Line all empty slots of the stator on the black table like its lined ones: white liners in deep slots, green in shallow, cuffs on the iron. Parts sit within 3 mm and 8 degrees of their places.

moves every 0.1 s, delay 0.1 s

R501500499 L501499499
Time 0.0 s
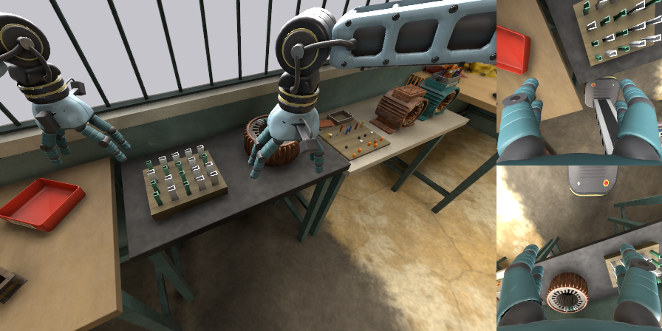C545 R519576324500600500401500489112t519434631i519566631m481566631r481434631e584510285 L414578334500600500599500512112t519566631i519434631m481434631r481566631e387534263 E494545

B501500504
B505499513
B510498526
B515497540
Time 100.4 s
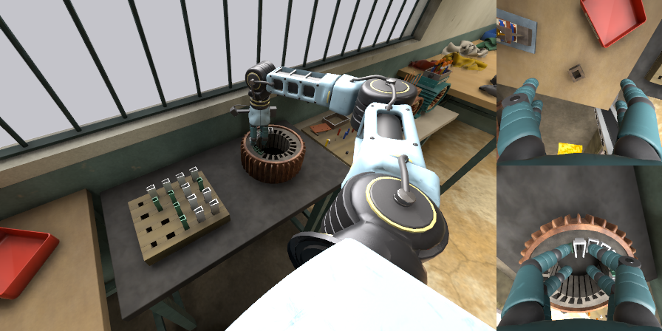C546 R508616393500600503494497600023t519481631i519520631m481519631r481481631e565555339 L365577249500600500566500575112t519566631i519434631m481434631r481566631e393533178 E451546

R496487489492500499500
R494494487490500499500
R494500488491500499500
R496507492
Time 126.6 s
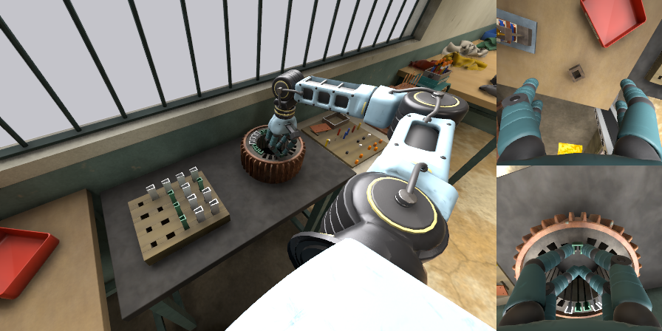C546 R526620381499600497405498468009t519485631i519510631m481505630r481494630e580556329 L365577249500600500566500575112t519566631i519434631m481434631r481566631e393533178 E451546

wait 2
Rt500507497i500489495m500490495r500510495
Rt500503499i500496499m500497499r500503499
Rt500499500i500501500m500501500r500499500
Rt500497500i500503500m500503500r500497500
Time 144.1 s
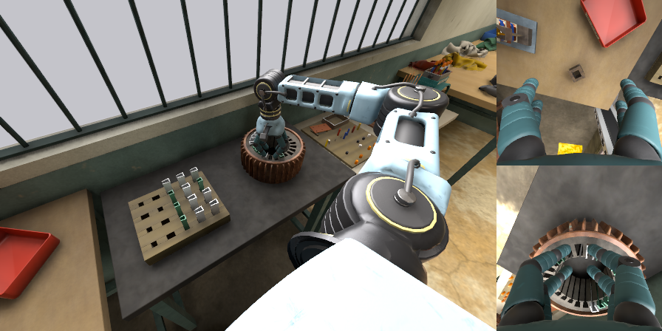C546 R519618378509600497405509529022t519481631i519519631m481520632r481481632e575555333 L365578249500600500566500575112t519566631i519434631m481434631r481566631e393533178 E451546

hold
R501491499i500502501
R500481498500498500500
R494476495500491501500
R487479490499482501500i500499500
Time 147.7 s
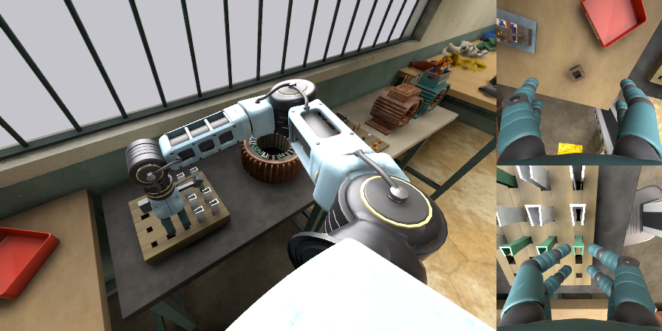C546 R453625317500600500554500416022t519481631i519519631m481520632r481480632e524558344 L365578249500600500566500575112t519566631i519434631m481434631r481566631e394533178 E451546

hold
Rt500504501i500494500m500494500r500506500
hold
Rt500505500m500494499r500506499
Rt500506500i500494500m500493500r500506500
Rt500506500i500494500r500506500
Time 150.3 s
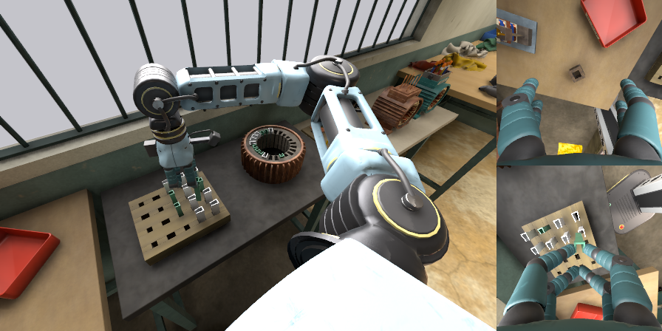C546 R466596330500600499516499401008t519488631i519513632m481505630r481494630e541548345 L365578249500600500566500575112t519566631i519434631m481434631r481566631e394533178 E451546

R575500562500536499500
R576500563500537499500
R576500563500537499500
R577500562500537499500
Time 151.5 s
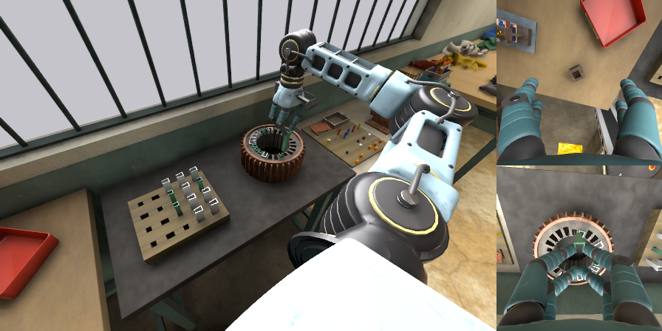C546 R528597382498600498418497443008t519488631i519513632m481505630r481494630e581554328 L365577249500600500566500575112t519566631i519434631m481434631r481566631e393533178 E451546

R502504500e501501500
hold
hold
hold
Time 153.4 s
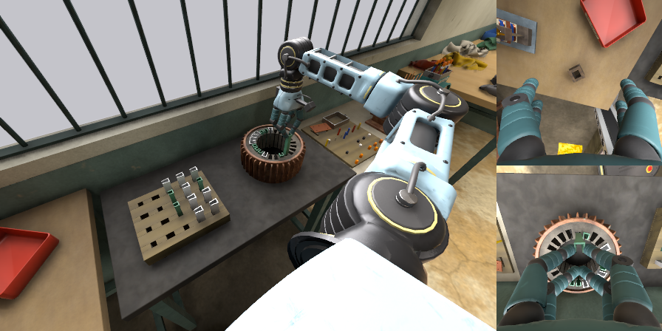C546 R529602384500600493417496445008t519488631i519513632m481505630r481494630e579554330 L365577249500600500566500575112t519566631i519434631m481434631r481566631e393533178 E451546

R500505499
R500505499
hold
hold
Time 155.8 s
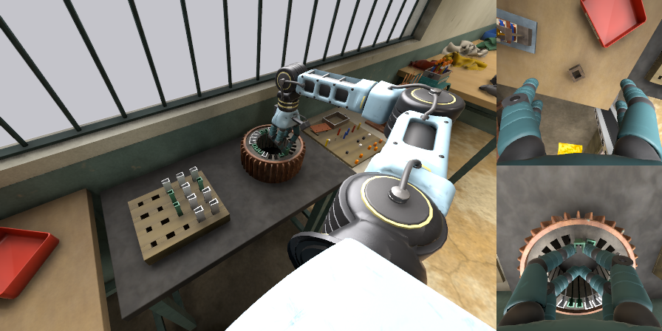C546 R529617384501600493417496445008t519489631i519512631m481505630r481494630e579555330 L365577249500600500566500575112t519566631i519434631m481434631r481566631e393533178 E451546

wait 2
R500501499t500507498i500486495m500491496r500509496
Rt500502500i500495499m500497499r500503499
Rt500499500i500501500m500501500r500499500
Rt500497500i500503500m500503500r500497500
Rt500495500i500505500m500505500r500495500
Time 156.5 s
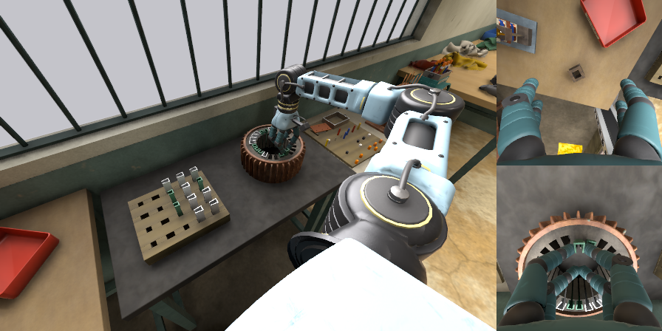C546 R529617384500600493417496445010t519487631i519513632m481506631r481493630e579555330 L365577249500600500566500575112t519566631i519434631m481434631r481566631e393533178 E451546

Rt500491499i500508499m500511500r500490500
Rt500495499i500505499m500511500r500490500
Rt500498500
R500497499r500496501
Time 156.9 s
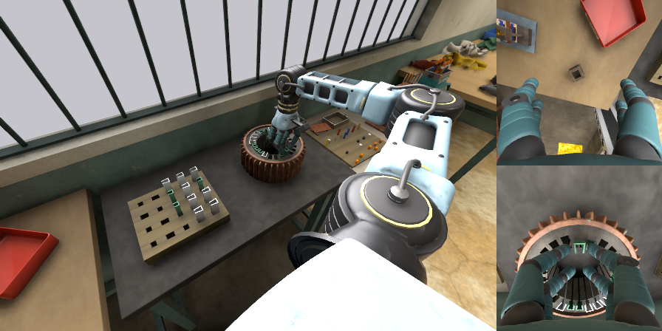C546 R529618384500600493417496445024t519480631i519520631m481515631r481485630e579555330 L365577249500600500566500575112t519566631i519434631m481434631r481566631e393533178 E451546

R501489499i500499500
R502482499501500499500
R507481499504500497500
R511486499508500495500
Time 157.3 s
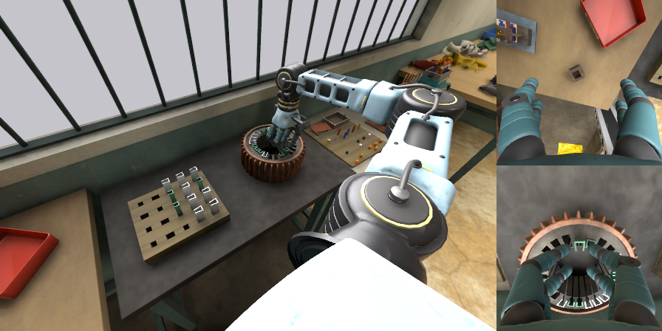C546 R529615384500600493417497445023t519480631i519520631m481519631r481481631e579555329 L365577249500600500566500575112t519566631i519434631m481434631r481566631e393533178 E451546

R514493498510500495500
R513499499509500495500
R509507499
R505514499503500498500
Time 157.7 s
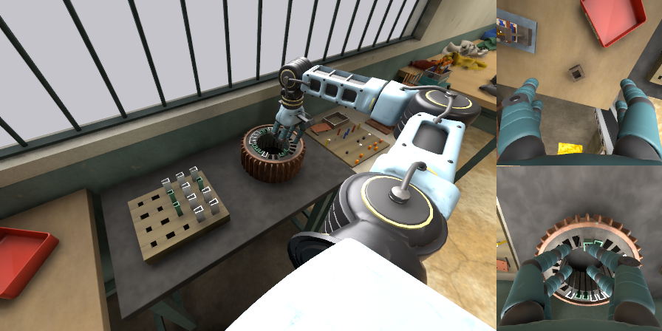C546 R533612384506600503417506445023t519480631i519519631m481519631r481481631e583555327 L365577249500600500566500575112t519566631i519434631m481434631r481566631e393533178 E451546

R501517499
R500516499i500501500
R500512499
Ri500502501
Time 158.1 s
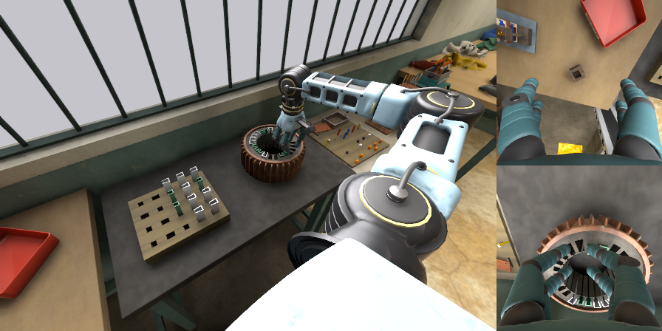C546 R534617384507600505417509445022t519480631i519518630m481519631r481481631e583555327 L365577249500600500566500575112t519566631i519434631m481434631r481566631e393533179 E451546

hold
hold
R501491499i500503502
R499481498500498500500
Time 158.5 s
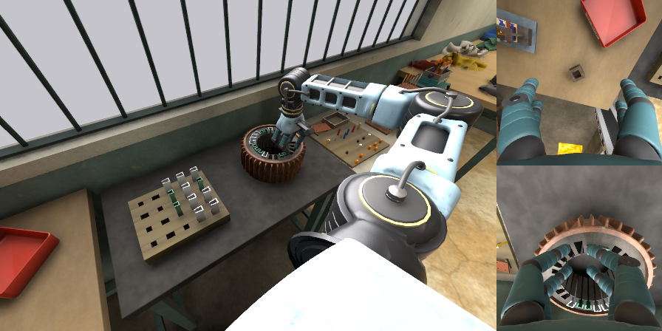C546 R534618384507600505417509445022t519480631i519518630m481519631r481481631e583555326 L365577249500600500566500575112t519566631i519434631m481434631r481566631e393533179 E451546

R493476495500494500500i500502501
R484478489499488500500i500499500
R470486481498481500500
R457493473497474500500
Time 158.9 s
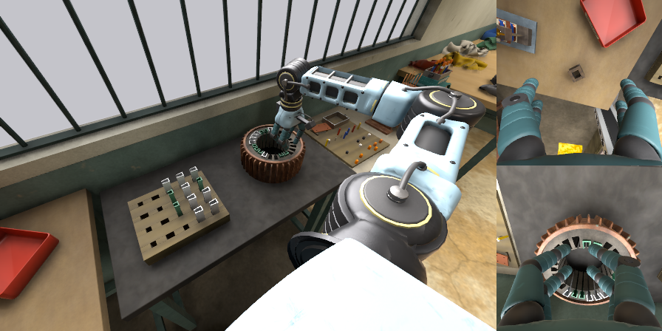C546 R531611382507600505421509439024t519480631i519521632m481519631r481481631e583554326 L365577249500600500566500575112t519566631i519434631m481434631r481566631e393533178 E451546

R442498464497469500500
R431500457497465500500
R423500451496464501500
R419499448496463501500
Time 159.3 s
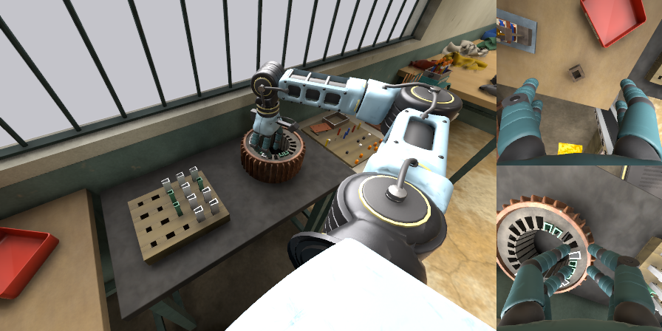C546 R512610371506600504448507415023t519480631i519520632m481519631r481481631e577554331 L365577249500600500566500575112t519566631i519434631m481434631r481566631e393533178 E451546

R418499446496464501500e447502530
R418500446497464502500e438501528
R419500446497464502500e434501523
R420499446498463502500e428500519
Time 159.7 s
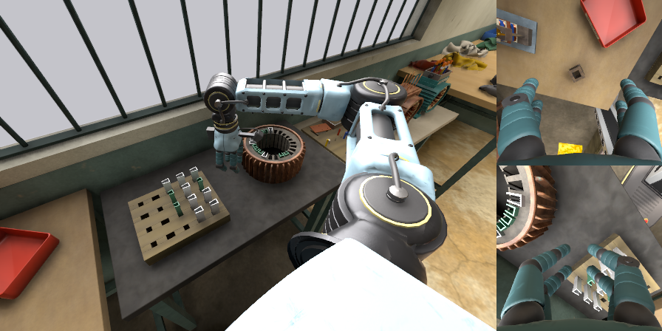C546 R485610353504600502487503401023t519480631i519520632m481519631r481481631e561555340 L365577249500600500566500575112t519566631i519434631m481434631r481566631e393533178 E451546

R422499447498463502500
R427499450498464502500
R437500456498467502500
R449502464498471503500
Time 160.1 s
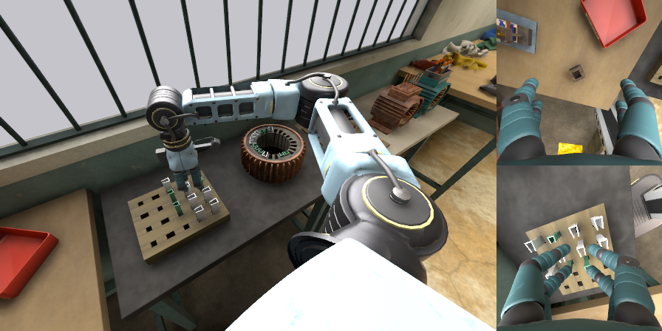C546 R459610336502600501529500404023t519480631i519520632m481519631r481481631e537555345 L365577249500600500566500575112t519566631i519434631m481434631r481566631e394533178 E451546

R464510474498478503500
R477519483499485502500
R488529491500492501500
R495534496500496501500
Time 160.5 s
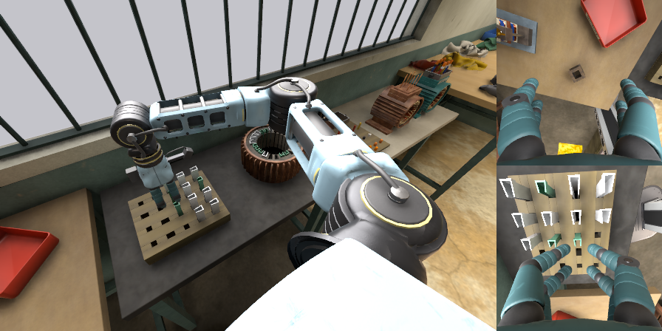C546 R447614328501600500552500415023t519480631i519520632m481519631r481481631e522557344 L365577249500600500566500575112t519566631i519434631m481434631r481566631e394533178 E451546

R499531499
R501523500
R502513500
hold
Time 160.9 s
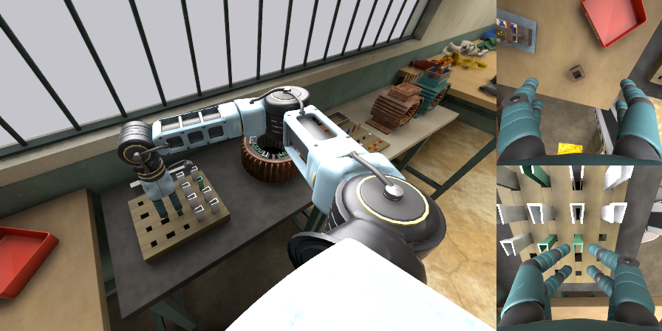C546 R446623327500600500554500416023t519480631i519520632m481519631r481481631e521561343 L365577249500600500566500575112t519566631i519434631m481434631r481566631e394533178 E451546

hold
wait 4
R501500501
hold
hold
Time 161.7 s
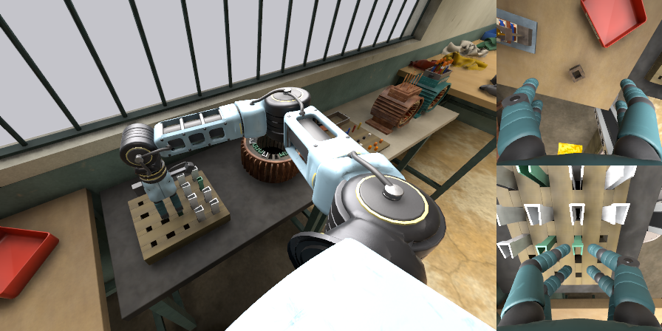C546 R446624328500600500554500416023t519480631i519520632m481519631r481481631e521562343 L365577249500600500566500575112t519566631i519434631m481434631r481566631e394533178 E451546

hold
Rt500505500i500493500m500496501r500506500
hold
Rt500505500i500493500r500506500
Rt500505500i500493500m500495500r500506500
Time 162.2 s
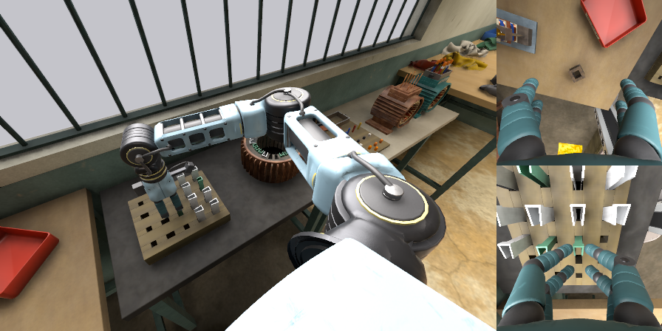C546 R446624328500600500554500416014t519484631i519514632m481516631r481485631e521562343 L365577249500600500566500575112t519566631i519434631m481434631r481566631e394533178 E451546

Rt500503500i500496500m500494500r500506500
Rt500500499i500499499m500494500r500506500
Rm500494500r500506500
Rm500494500r500505500
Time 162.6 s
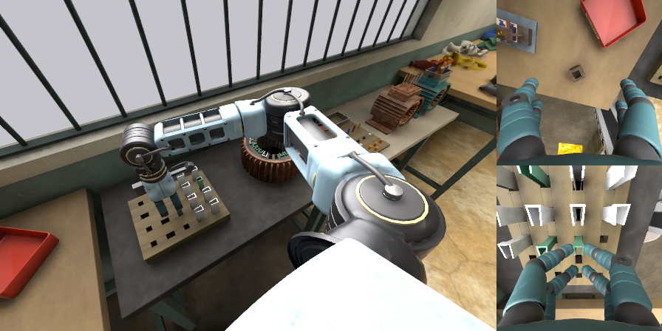C546 R446624328500600500554500416012t519485631i519513632m481511631r481492632e521562344 L365577249500600500566500575112t519566631i519434631m481434631r481566631e394533178 E451546

Ri500496499m500498499r500502499
Rt500505499i500491497m500494497r500506497
Rt500508497i500486494m500489494r500511493
Rt500511496i500484493m500486493r500514492
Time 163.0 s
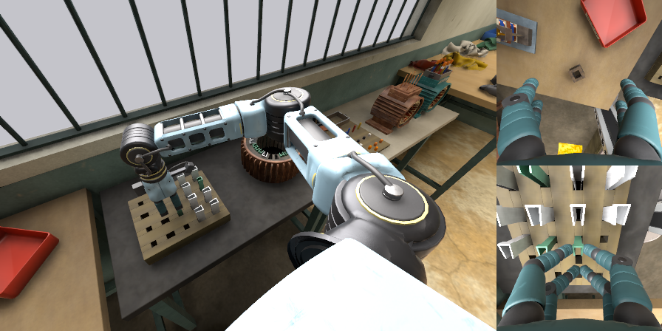C546 R446624328500600500554500416010t519485631i519512631m481507631r481495631e521562343 L365577249500600500566500575112t519566631i519434631m481434631r481566631e394533178 E451546

R501498499t500510496r500513493
R501490499
R501478499
R501458500
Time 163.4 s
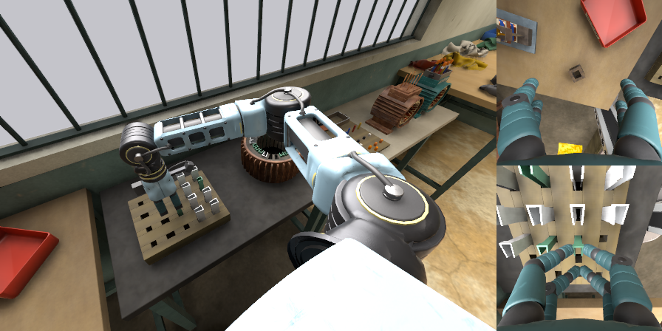C546 R446623328500600500554500416009t519486630i519511631m481507630r481496630e521561343 L365577249500600500566500575112t519566631i519434631m481434631r481566631e394533178 E451546

R502442500
R503435501
R505438502500501500500
R511453508500502500500e507481501
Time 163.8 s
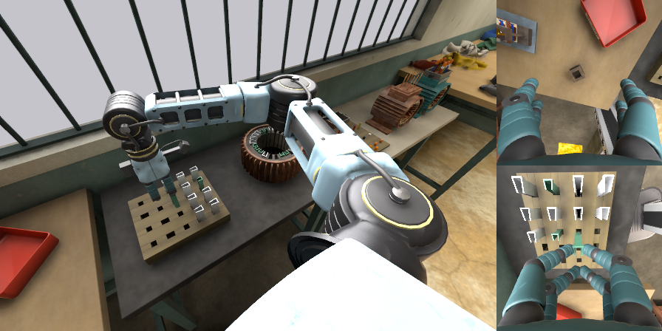C546 R447605328499600500554500416009t519486630i519511631m481507630r481496630e522555344 L365577249500600500566500575112t519566631i519434631m481434631r481566631e394533178 E451546

R519471514500503500500e515486502
R530486523500504499500
R540495531500504499500
R551499540500504499500
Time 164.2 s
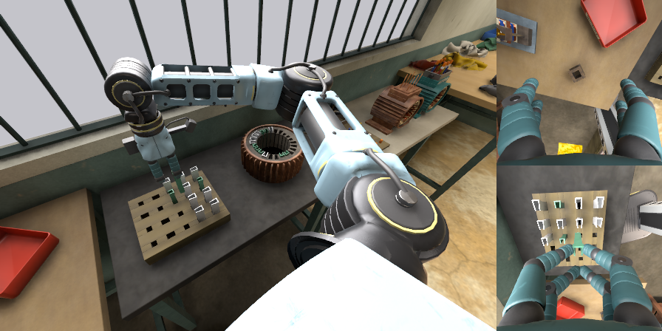C546 R453595333500600500551500414009t519486630i519511631m481507630r481496630e527550345 L365577249500600500566500575112t519566631i519434631m481434631r481566631e394533178 E451546

R559500546500504499500
R566500551499505499500
R569500553499505499500
R571500554500505499500
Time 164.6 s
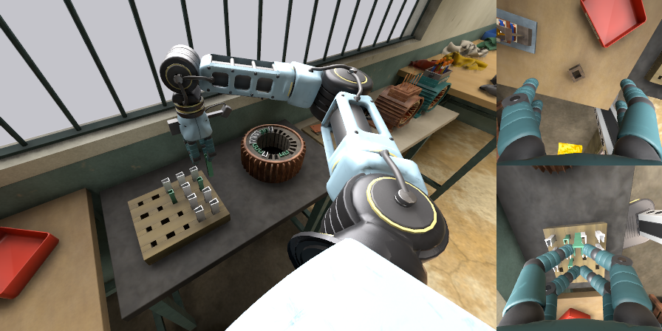C546 R475595351500600499546499411009t519486630i519511631m481507630r481496630e551552344 L365577249500600500566500575112t519566631i519434631m481434631r481566631e393533178 E451546

R571500555500505498500
R571499555500505498500
R570500555500505498500
R571500555500505498500
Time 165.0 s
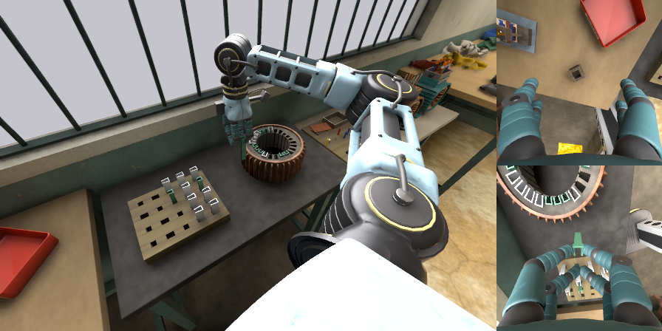C546 R495595367501600498541498409009t519486630i519511631m481507630r481496630e563553340 L365577249500600500566500575112t519566631i519434631m481434631r481566631e393533178 E451546

R570500554501504498500
R567499552501505499500
R562500548501504499500
R553500541500504498500
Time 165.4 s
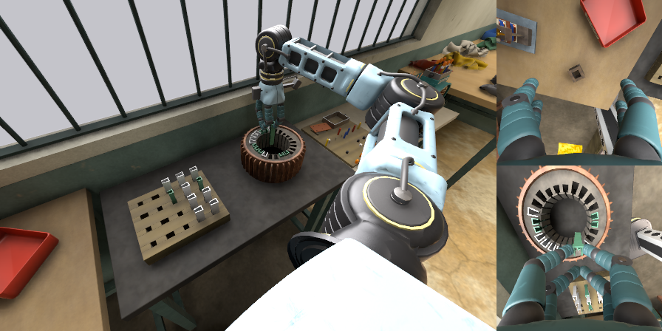C546 R518595385501600498536497407009t519486630i519511631m481507630r481496630e572553335 L365577249500600500566500575112t519566631i519434631m481434631r481566631e393533178 E451546

R544501534500504498500
R532503525
R523506517501502499500
R513508509
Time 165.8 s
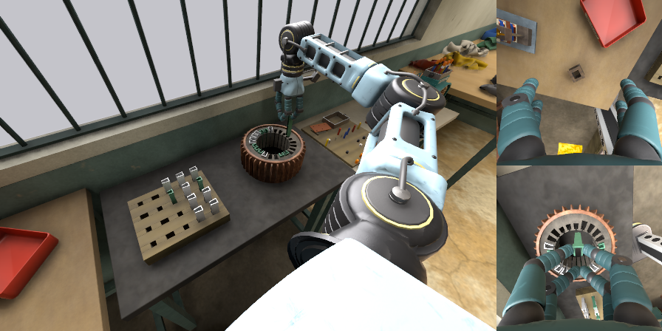C546 R532596397502600497532496405009t519486630i519511631m481507630r481496630e572553334 L365577249500600500566500575112t519566631i519434631m481434631r481566631e393533178 E451546

R506508504
hold
hold
hold
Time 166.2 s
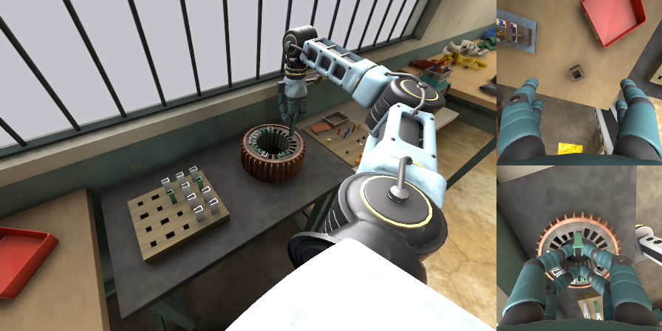C546 R535598399503600497532497405009t519486630i519511631m481507630r481496630e572554335 L365577249500600500566500575112t519566631i519434631m481434631r481566631e393533178 E451546

hold
hold
hold
R500499498
hold
hold
R500499498
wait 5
R501500497500500501500
R502501496500500502500
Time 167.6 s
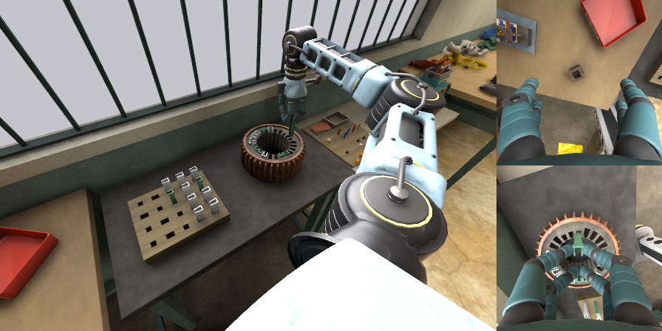C546 R535598398503600498532497405009t519486630i519511631m481507630r481496630e572554334 L365577249500600500566500575112t519566631i519434631m481434631r481566631e393533178 E451546

R503503496
R502505497500500502500
R501506498
R500506499
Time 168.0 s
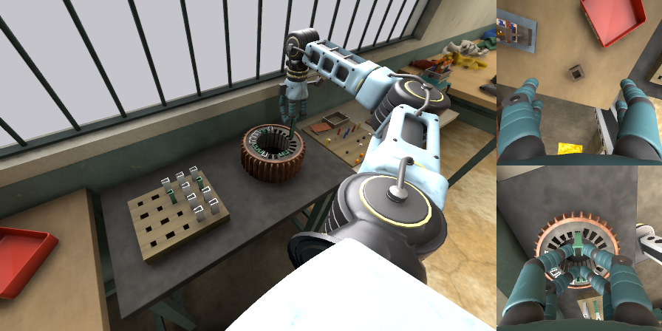C546 R535600398501600497532497405009t519486630i519511631m481507630r481496630e574554334 L365577249500600500566500575112t519566631i519434631m481434631r481566631e393533178 E451546

R500506499
R500506499
R500505499
R501505499
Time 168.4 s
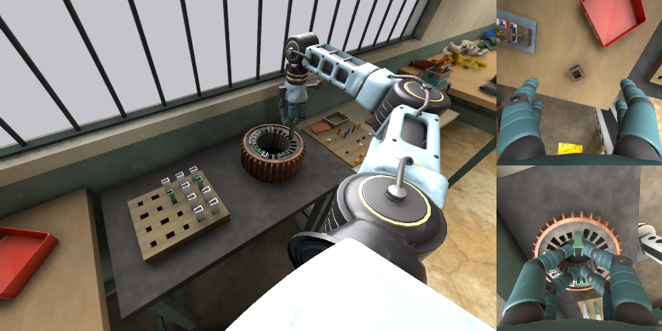C546 R535602398500600497532497405009t519486630i519511631m481507630r481496630e574554333 L365577249500600500566500575112t519566631i519434631m481434631r481566631e393533178 E451546

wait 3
R500501499
hold
hold
R500502499
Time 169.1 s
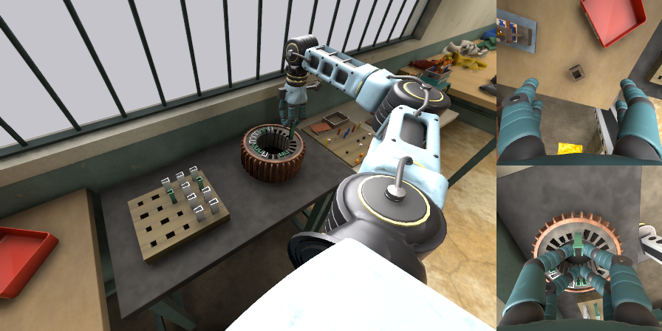C546 R535603398500600497532497405009t519486630i519511631m481507630r481496630e574554334 L365577249500600500566500575112t519566631i519434631m481434631r481566631e393533178 E451546

R500503499
hold
hold
R501502499
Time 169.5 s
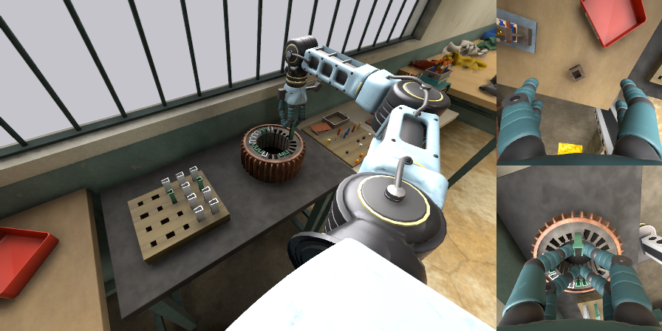C546 R535604398501600497532497405009t519486630i519511631m481507630r481496630e574554334 L365577249500600500566500575112t519566631i519434631m481434631r481566631e393533179 E451546

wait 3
R500497499
R500493499
R500490499
R500488499
